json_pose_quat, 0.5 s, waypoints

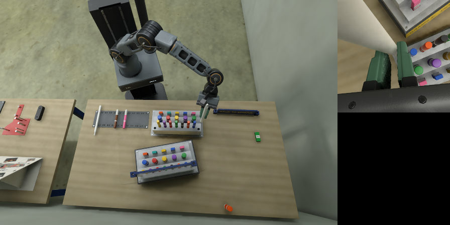R 570 320 1141, 59 -39 -71, -55 -84 0, 13. Base. Camera 834 122 1934, -38 4 -92, 26 96 -6
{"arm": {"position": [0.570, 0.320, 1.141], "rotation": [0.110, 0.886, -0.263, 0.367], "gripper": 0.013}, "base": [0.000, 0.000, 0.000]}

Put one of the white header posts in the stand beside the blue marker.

{"arm": {"position": [0.570, 0.321, 1.124], "gripper": 0.000}}
